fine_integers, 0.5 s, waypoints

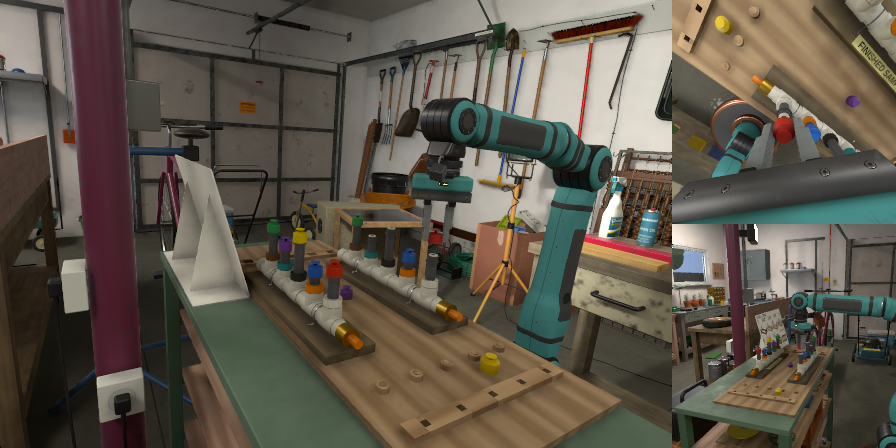R 518 -3 189, 0 0 -100, 74 -67 0, 28. Camera 1126 525 376, -55 -80 -22, -83 55 6
51786,-251,18908,28666,12801,35,2772

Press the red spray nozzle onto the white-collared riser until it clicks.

51798,-380,16130,28674,12804,42,107
